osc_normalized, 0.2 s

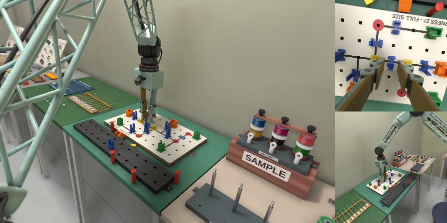R 747 427 51, 0 0 -100, 0 100 0, 34. Base. Camera 103 -249 530, 69 58 -43, 67 -74 7

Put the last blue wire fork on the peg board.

[0.000, 0.000, 0.019, 0.000, 0.000, 0.000, 0.61, 0.000, 0.000, 0.000]
